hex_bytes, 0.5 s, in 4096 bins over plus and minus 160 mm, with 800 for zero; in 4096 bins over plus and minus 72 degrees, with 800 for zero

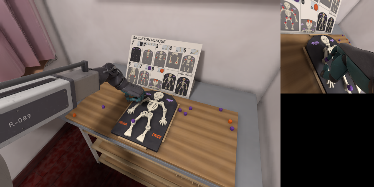R -54 566 587, 0 100 -1, 100 0 7, 6, tips 18 29 104, 18 64 103, 6 36 87, -9 32 78, -18 32 70. Base. Camera 1382, -4 66 75, 100 6 0

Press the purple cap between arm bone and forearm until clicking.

7FA7FD852800800800EBE800800800801819814800800800800800800800800800800800800
